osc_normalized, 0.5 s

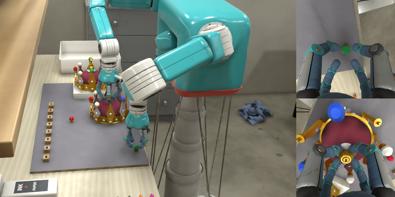R 336 -63 101, -2 1 -100, 99 -16 -2, 24, tips 0 -17 123, 17 0 122, 0 21 122, -19 0 123. L 265 207 50, 0 1 -100, -87 -50 0, 35, tips 0 24 123, 24 0 123, 0 -24 123, -24 0 123. Base. Camera 485 1355 819, -19 -87 -45, -98 19 5

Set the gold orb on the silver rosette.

[0.007, -0.018, 0.113, 0.000, 0.000, 0.000, 0.38, 0.000, -0.079, 0.008, 0.091, 0.000, 0.015, 0.006, 0.092, 0.015, -0.092, 0.000, 0.016, -0.003, -0.007, -0.114, 0.000, 0.000, 0.000, 0.73, 0.000, -0.042, 0.000, -0.037, 0.000, 0.001, 0.000, 0.037, 0.001, 0.045, 0.000, 0.001, 0.000, 0.000, 0.000]
